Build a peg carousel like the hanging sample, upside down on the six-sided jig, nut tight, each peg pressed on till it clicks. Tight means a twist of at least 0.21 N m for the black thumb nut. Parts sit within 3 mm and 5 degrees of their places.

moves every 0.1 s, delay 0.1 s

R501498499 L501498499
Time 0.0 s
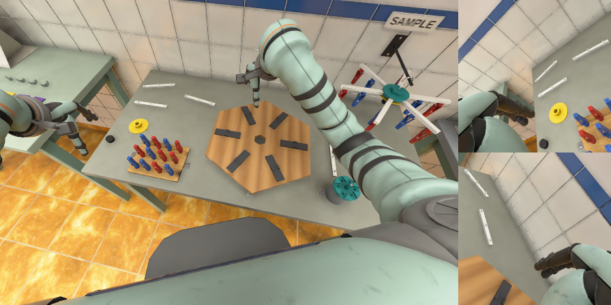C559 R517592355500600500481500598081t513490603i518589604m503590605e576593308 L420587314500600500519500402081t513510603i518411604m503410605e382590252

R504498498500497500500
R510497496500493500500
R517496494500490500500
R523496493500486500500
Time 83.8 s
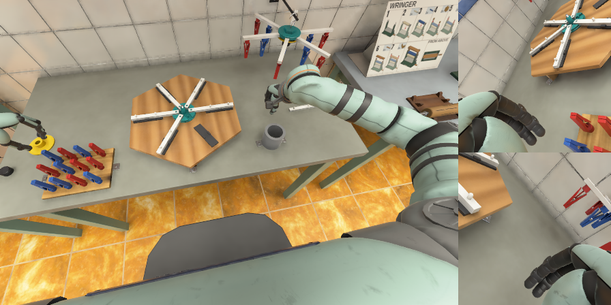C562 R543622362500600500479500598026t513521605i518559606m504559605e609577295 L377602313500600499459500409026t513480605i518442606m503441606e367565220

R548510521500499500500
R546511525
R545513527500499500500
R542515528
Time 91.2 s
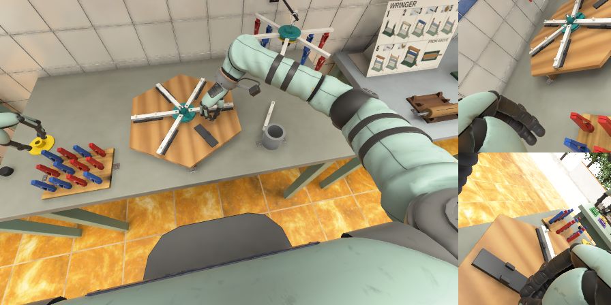C562 R492617346500600500409500459009t513529604i518551605m504552605e572576316 L377603313500600499459499409026t513480605i518442606m503441606e367565220

R540506518500515500500
R545508520500517500500
R546509521500518500500
R545510521500518500500
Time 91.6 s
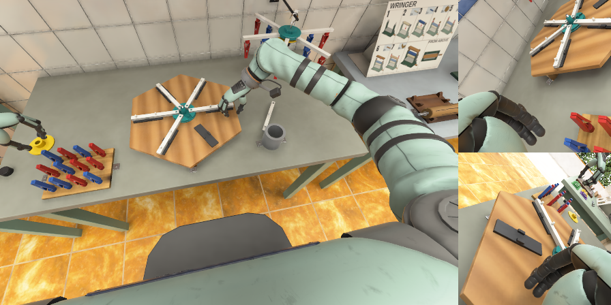C562 R510620355500600500401500484025t513521604i518558605m504559605e585577311 L377602312500600499459499409026t513480605i518442606m503441606e367565220

R545511521501518500500m500500501
R544512520501518500500
R544514520500519500500
R542516519500518499500
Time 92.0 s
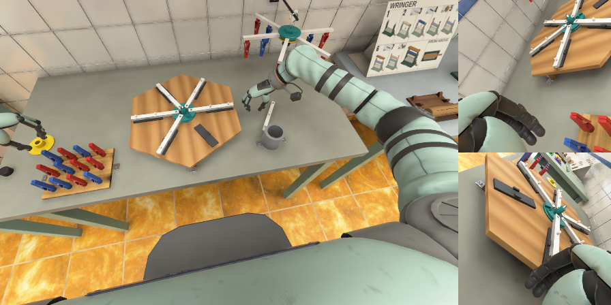C562 R530627364499600500401499512026t513520604i518558605m504559606e596579305 L377602313500600499459500409026t513480605i518442606m503441606e367565220

R538518517500516499500
R529518513500513500500
R517516508501510500500
R507512503501506499500
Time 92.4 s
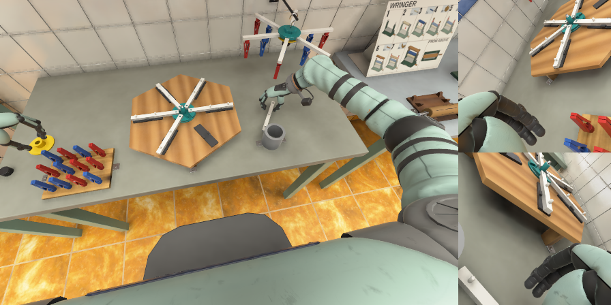C562 R542635371500600500405500533026t513520604i518558605m504559606e599581302 L377602313500600499459499409026t513480605i518442606m503441606e367565220

R502504500
hold
hold
R500508499
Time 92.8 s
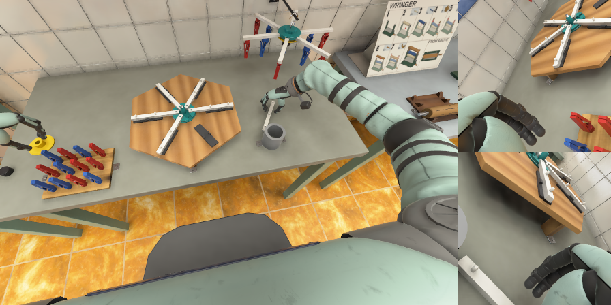C562 R543636371500600500406500534026t513520604i518558605m504559606e599582301 L377602313500600499459499409026t513480605i518442606m503441606e367565220

R500517499500500501500
R500517499
R500513500
R500507500
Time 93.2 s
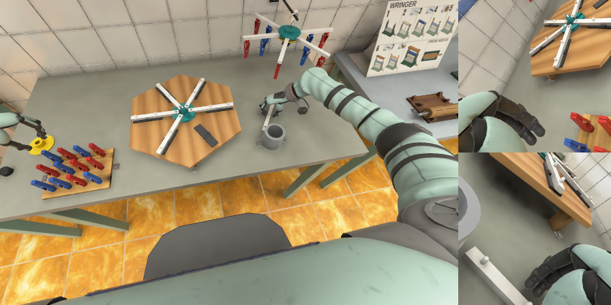C562 R543644371499600500406500534026t513520604i518558605m504559606e596585301 L377602313500600499459499409026t513480605i518442606m503441606e367565220

hold
hold
Rt500502501i500497500m500496500
Rt500504501i500495500m500494500
Rt500504500m500494499
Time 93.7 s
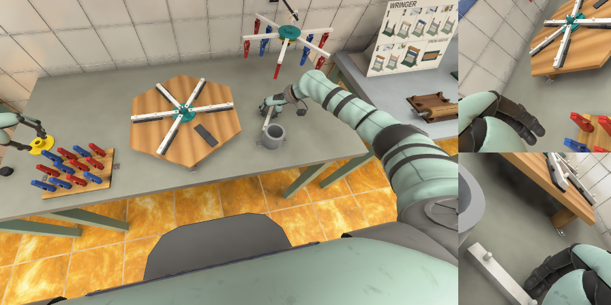C562 R543645371500600500406500534023t513521604i517557605m504557606e595586301 L377602313500600499459499409026t513480605i518442606m503441606e367565220

Rt500505500i500495500m500494500
Rt500505500i500495500m500494500
Rt500505500i500495500m500495500
Rt500501500m500499500
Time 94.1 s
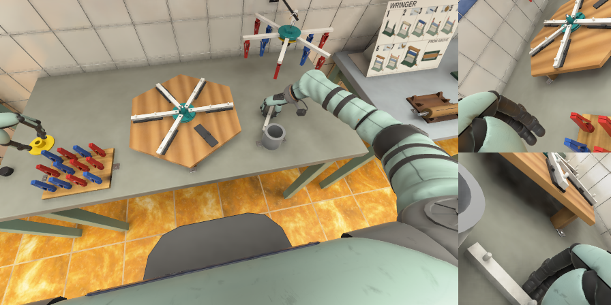C562 R542645371500600500406500534012t513526605i518551605m503550606e595586301 L377602313500600499459499409026t513480605i518442606m503441606e367565220

Rt500505498i500498499m500498498
Rt500509497i500496498m500497498
Rt501512496i500495498m500496498
hold
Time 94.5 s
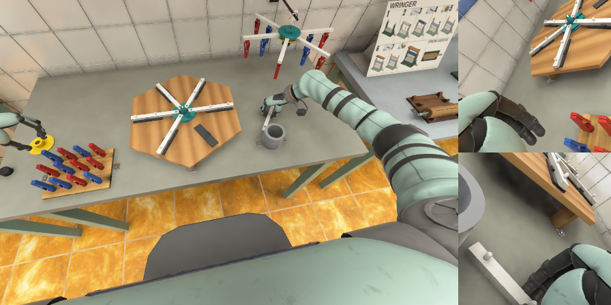C562 R543645371500600500406500534010t513527604i518550605m503550605e595586301 L377602313500600499459499409026t513480605i518442606m503441606e367565220

Ri500494498m500495498
hold
Rt500510497
hold
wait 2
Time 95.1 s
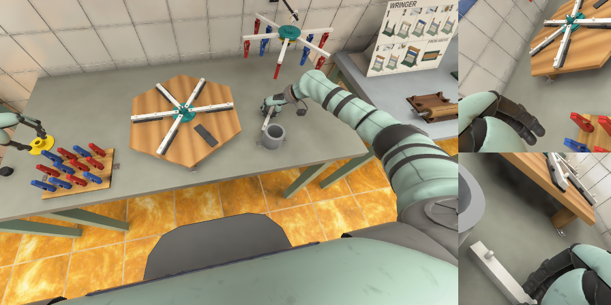C562 R543644371500600500406500534009t513527604i518550605m503549605e595586301 L377602313500600499459499409026t513480605i518442606m503441606e367565220

R501498499
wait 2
R495492496
R486485492
R474481486
R466478482500499500500
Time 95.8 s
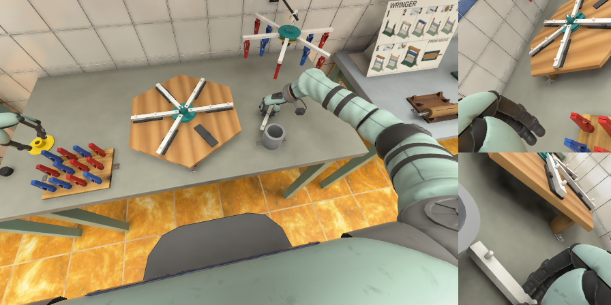C562 R538641369500600500406500534009t513527604i518550605m503549605e597584301 L377602313500600499459499409026t513480605i518442606m503441606e367565220

R472472485500493500500
R482467490500487500500
R483467491500483501500
R479470489499482501500
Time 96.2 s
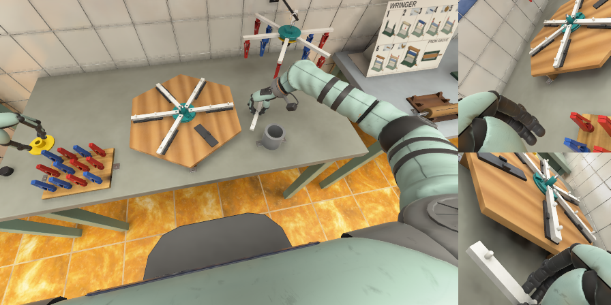C562 R527628363500600501402500522009t513527604i518550605m503549605e596579305 L377602313500600499459499409026t513480605i518442606m503441606e367565220

R475475487499482500500
R471479485500482500500
R469483484500482500500
R468486483500482500500
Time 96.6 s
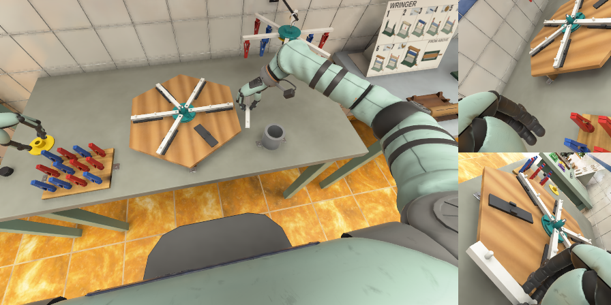C562 R514618357500600500400500494009t513527604i518550605m503549605e588576311 L377602313500600499459499409026t513480605i518442606m503441606e367565220

R467489483500482500500
R467491483500483501500
R467494483499483501500
R467496482499482500500
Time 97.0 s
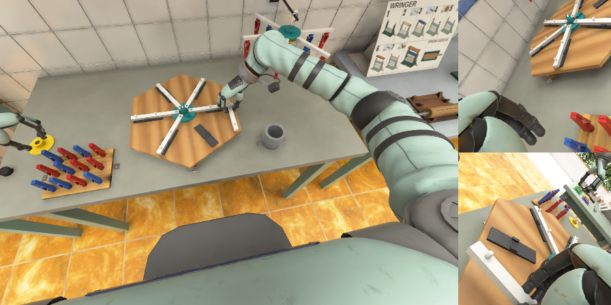C562 R499615350500600500406500467009t513527604i518550605m503549605e576575316 L377602313500600499459499409026t513480605i518442606m503441606e367565220

R467499482500482500500
R468502483500483500500
R471506485500484501500
R476509487501486501500
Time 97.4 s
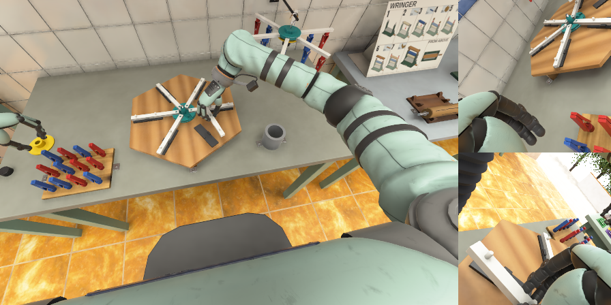C562 R484616343500600499418500443009t513527604i518550605m503549605e560575318 L377602312500600499459499409026t513480605i518442606m503441606e367565220

R485509491501490500500
R494509495500494500500
R499505498500497500500
hold
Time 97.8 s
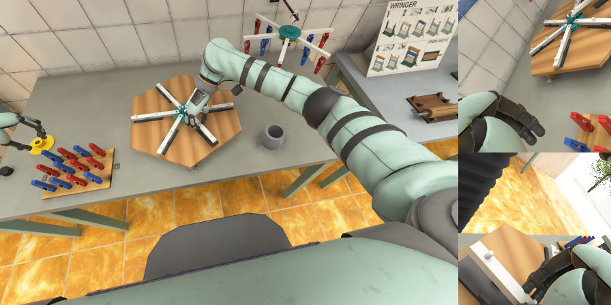C562 R478620340500600499427499432009t513527604i518550605m503549605e554577318 L377602313500600499459499409026t513480605i518442606m503441606e367565220

hold
R503499499501500501500
R504501500
R503503500
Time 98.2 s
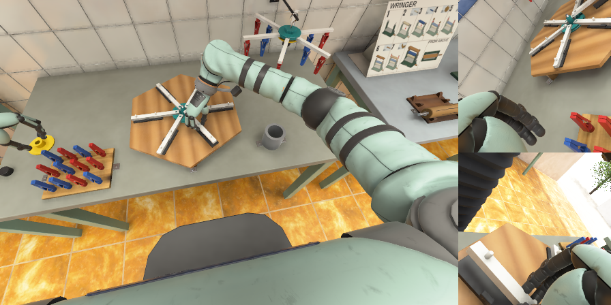C562 R479621340499600500427500431009t513527604i518550605m503549605e554577317 L377602313500600499459499409026t513480605i518442606m503441606e367565220

R501505499
R501506499
R501506499
R501503499i499493497
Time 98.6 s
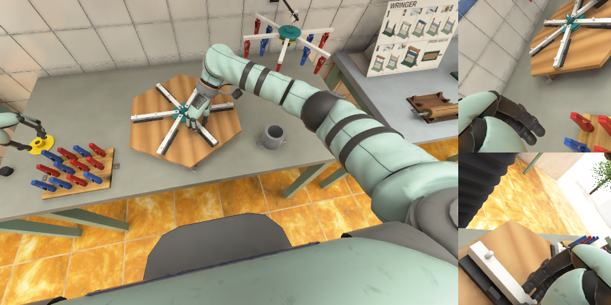C562 R479624340499600500427500431009t513527604i518550605m503549605e554579317 L377602313500600499459499409026t513480605i518442606m503441606e367565220

hold
hold
R502499499t500508498i500495499m501497499
R502500499t500503500i500498500m500499500
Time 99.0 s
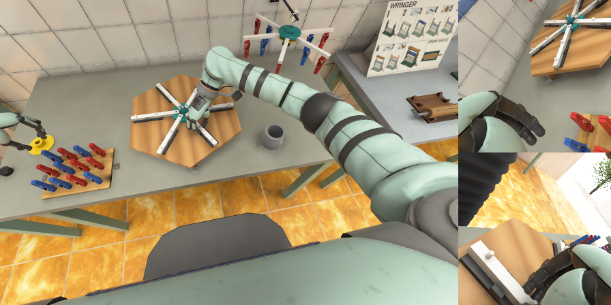C562 R479624340499600500427500431009t513527604i518549605m503549605e554579317 L377602313500600499459499409026t513480605i518442606m503441606e367565220

Rt500499500i500501500m500501500
Rt500499500
Rt500498500i500502500m500502500
Ri500502500m500502500
hold
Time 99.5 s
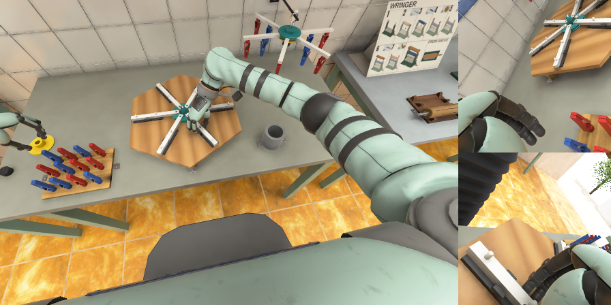C562 R479625340499600500427500431015t513524605i518552605m503552605e554579317 L377602313500600499459499409026t513480605i518442606m503441606e367565220

Rm500503500
Ri500501500
R501497499t500499500i500503500m500503500 L500499499500499500500t500501500i500499500m501499500
R502489500500502500500t500496500i500506500m500505500 L494503503500495500500t500506500i500493500m501494500
R504479501500505500500 L487508507500490500500t500508500i500492500m500492500
R510472505500511500500 L481512509500486500500
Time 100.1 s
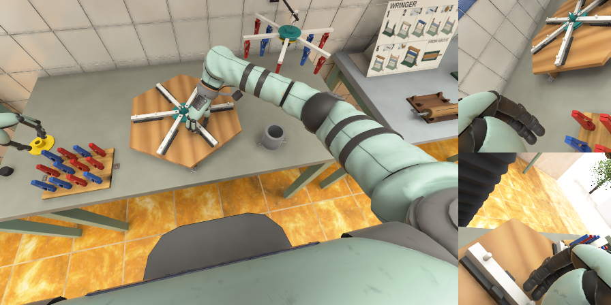C562 R479622340500600500426500433022t513522605i518557605m503557605e556577318 L375604314500600499464499407033t513483605i518438606m504438606e367566221

R518468510500516500500 L476514511501483501500
R523468513500518500500 L475516512500481501500
R525469514499518500500t500499500 L475516513500481501500
R526471514499518500500 L475516513501481501500
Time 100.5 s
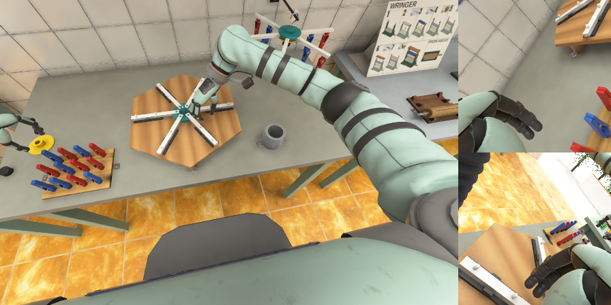C562 R487608345500600501412500453025t513521605i518559605m503559605e569571319 L364611319501600499490499401042t513488605i518434606m503433606e368570225

R526472515500519500500 L475517513501481501500
R526472516500519500500 L475517513501481501500
R527472516500518500500 L474516512500481501500
R528473516500518500500 L475517512500481501500
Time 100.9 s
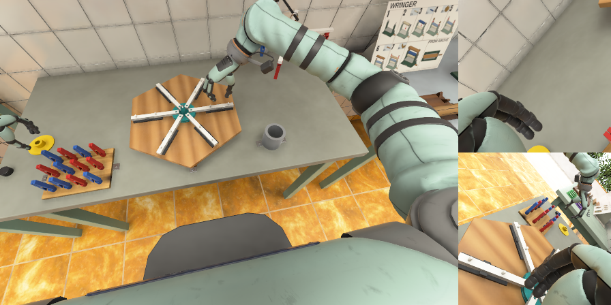C562 R498596352500600501402500481026t513520605i518559605m503559605e581564318 L352620325501600499519499402042t513488605i518434606m503433606e370575232

R528474516499519500500 L476517513501481502500
R528473516499519501500 L475517513501481502500
R529473516500518500500 L475517512500481501500
R528474516500518500500 L478517511500482501500
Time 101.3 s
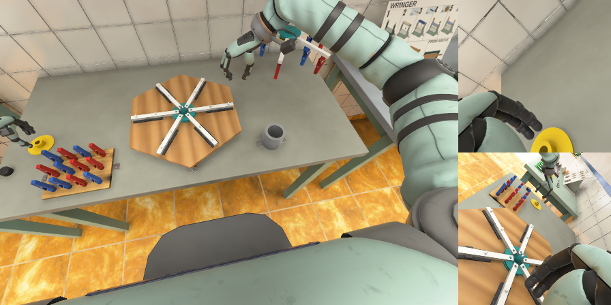C562 R510585360500600500400500510026t513520605i518559605m503559605e591556315 L340628331501600500546499411042t513488605i518434606m503433606e374579242

R528475517500519500500 L481516510501484502500
R529475517500519500500 L486513507501487502500
R529475516500518500500 L491508504500491501500
R529475516500518500500 L496503501
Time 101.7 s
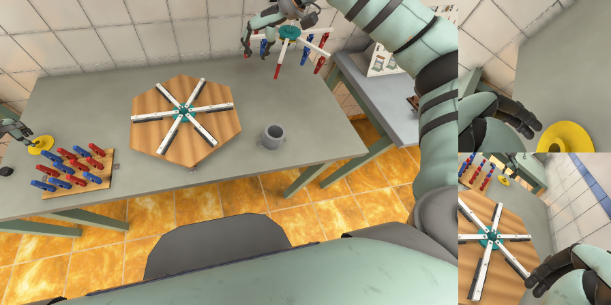C562 R523574368500600500408500538026t513520605i518559605m503559605e597548312 L333636335501600500564499423042t513488605i518434606m503433606e378581251

R529475516500519499500
R527476515501518499500
R525479514501516500500
R519484511500512500500
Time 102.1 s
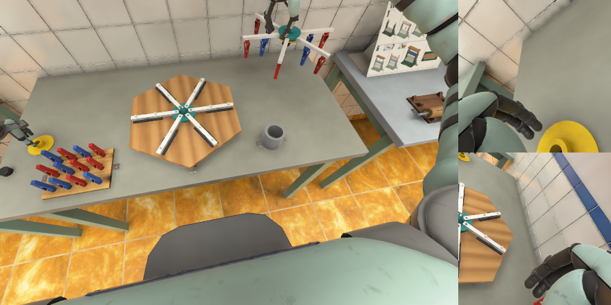C562 R535564375500600500421500562026t513520605i518559605m503559605e601541310 L332636336500600500566500424042t513488605i518434606m503433606e378581252

R513489507500508500500
R507493503
hold
hold
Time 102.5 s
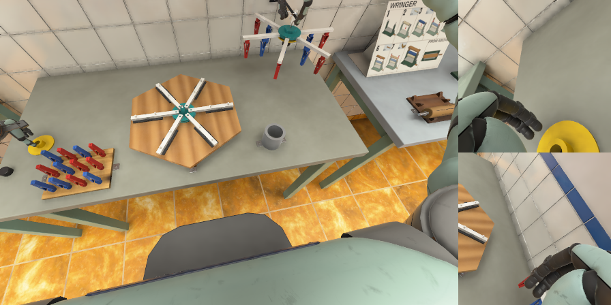C562 R539560378500600500428500570026t513520605i518559605m503559605e601540309 L332636336500600500565500424042t513488605i518434606m503433606e378581251

R500499499500501500500
hold
hold
L502506500
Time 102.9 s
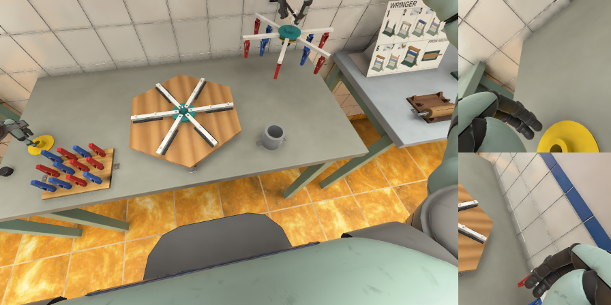C562 R539560378500600500429500570026t513520605i518559605m503559605e601539309 L332636336500600500565500424042t513488605i518434606m503433606e378581251

L504514501
L503515500501499501500
L502512499
L501505499500500500500
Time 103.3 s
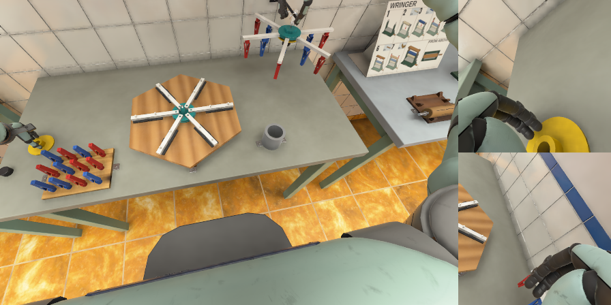C562 R539560378500600500429500570026t513520605i518559605m503559605e601539309 L333643336500600500566500425042t513488605i518434606m503433606e380584253

L501500499
hold
Lt500496500i500504500m500504500
Lt500490500i500509500m500509500
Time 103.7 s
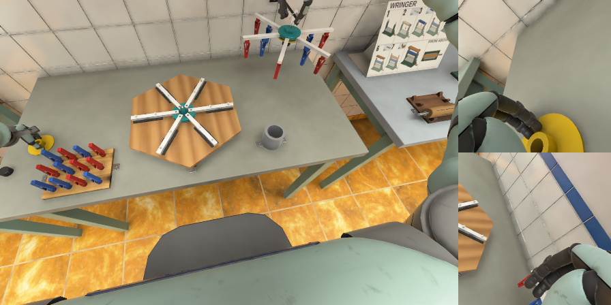C562 R539560378500600500429500570026t513520605i518559605m503559605e601540309 L332644336500600500566500425041t513488605i518434606m503434606e381584254

Lt500487500i500512500m500513500
Lt500494499i500504499m500502499
Lt501492498i500505499m500502499
Lt501489497i500506498m500502498
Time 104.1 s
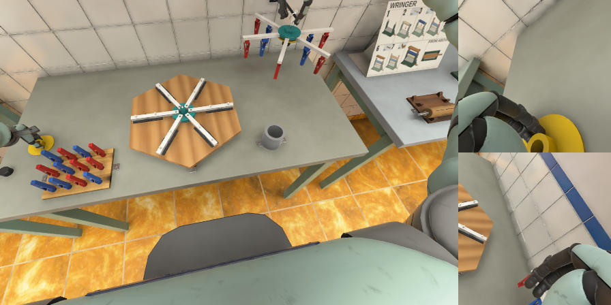C562 R539560378500600500429500570026t513520605i518559605m503559605e601540309 L333644336500600500566500425024t513479604i518442605m503441605e381584254

Lt500492498i500506498
Lt500494499i500505499
hold
hold
L503487499
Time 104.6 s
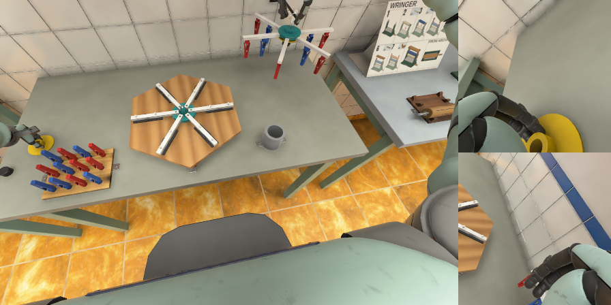C562 R539560378500600500429500570026t513520605i518559605m503559605e601540309 L333644336500600500566500425023t513478604i518443605m503442605e381584254

L507476500
L518470502
L532467504t500492498i499505499m501503500
L540470506t501491498
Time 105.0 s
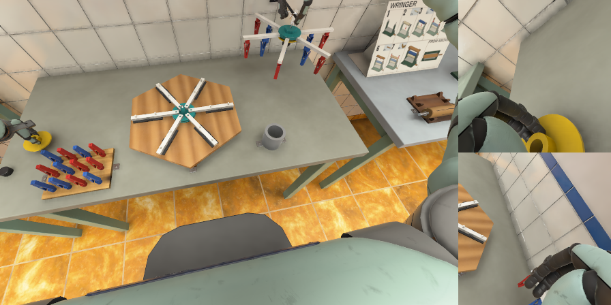C562 R539560378500600500429500570026t513520605i518559605m503559605e601539309 L338634337500600500566501425023t513478604i518444605m503442605e378582248

L545475507t501490497i499506498m500504499
L547478508
L548481508t501490497i500507498m500505498
L549483508m501505499
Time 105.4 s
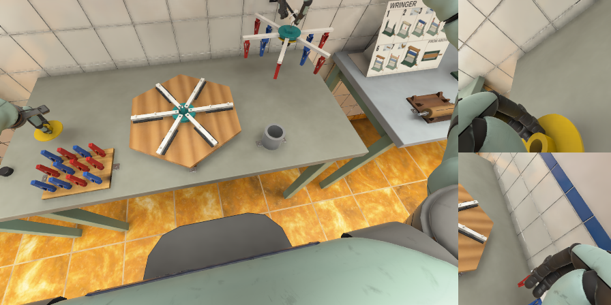C562 R539560378500600500429500570026t513520605i518559605m503559605e601540310 L355625340499600501566501425022t513477604i517444605m503442605e377583247

L550485508
L550486508
L550486508
L550487508
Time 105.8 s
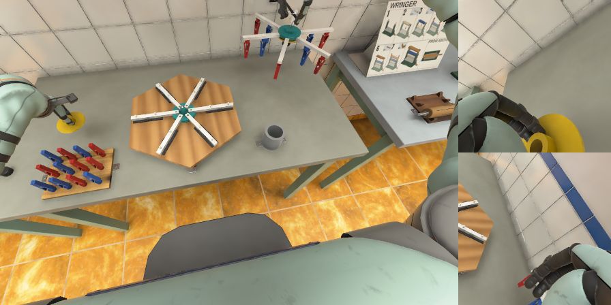C562 R539560378500600500429500570026t513520605i518559605m503559605e601539309 L380618344499600500566501425022t513478604i518444605m504442605e383587254

L550489508
L550490508
L550490508
L550491508
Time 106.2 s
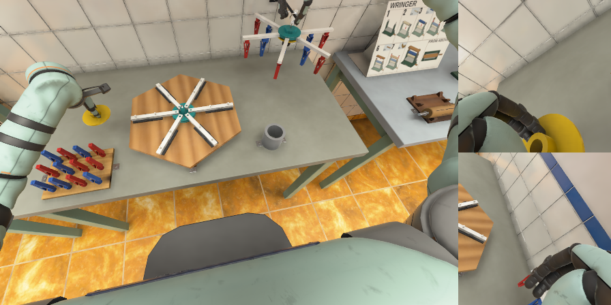C562 R539560378500600500429500570026t513520605i518559605m503559605e601539309 L399614348500600500566501425022t513478604i518444605m504442605e389589262

L550491508e526503526
L550492507t499491498i500505499m500504499e528501525
L550493507t499490498i500506499
R500498498 L550494507
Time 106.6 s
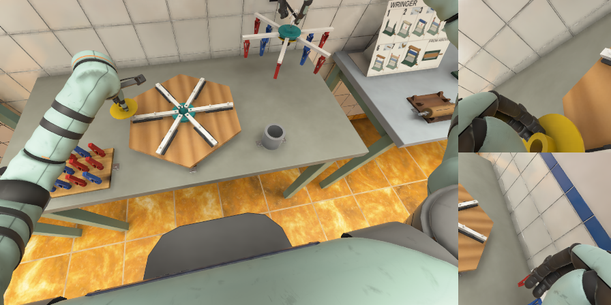C562 R539560378500600500429500570026t513520605i518559605m503559605e601539309 L421610351500600500566500425022t513478604i518444605m504442605e401591272

L549495507m500505498
L549496508t501489497
L549498508e535495518
L545501506e531493516
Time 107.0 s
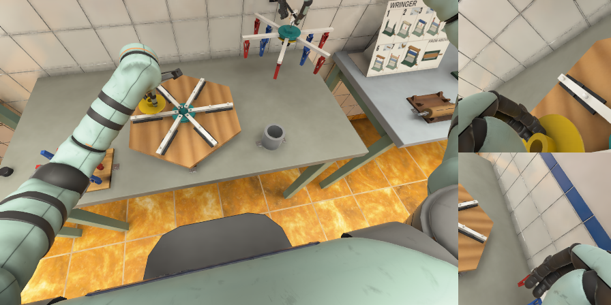C562 R539560378500600500429500570026t513520605i518559605m503559605e601539309 L447609356500600500566500425022t513478604i518444605m503442605e421592284

L538503505
L526505503
L515507501
hold
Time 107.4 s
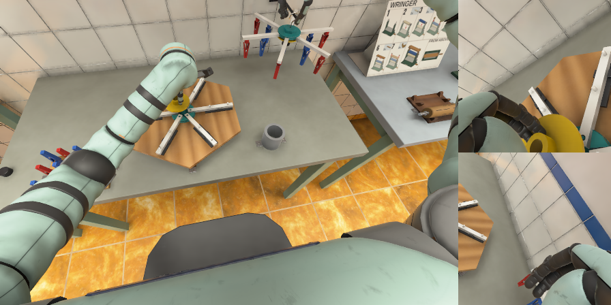C562 R539560378500600500429500570026t513520605i518559605m503559605e600539309 L461612358499600500566500425022t513478604i518444605m503442605e430590287

L501500498
hold
L499498499
L499498499
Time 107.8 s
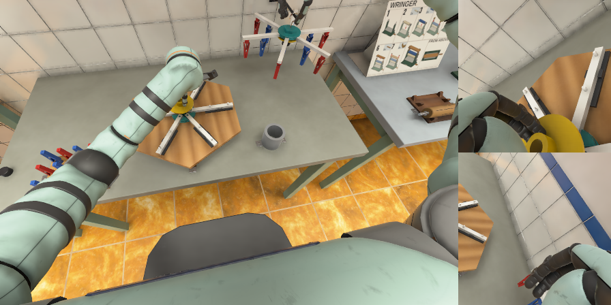C562 R539560378500600500429500570026t513520605i518559605m503559605e601539309 L462612359500600500566500425022t513478604i518444605m503442605e430590287

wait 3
L498498498
hold
L498499498
hold
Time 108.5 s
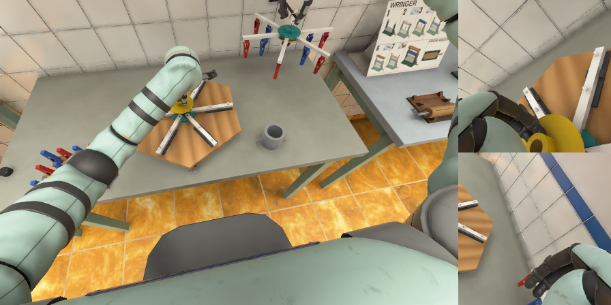C562 R539560378500600500429500570026t513520605i518559605m503559605e601539309 L462612358500600500566500425022t513478604i518444605m503442605e430590286

L499498498
hold
L500499499
L500500500
L500502501
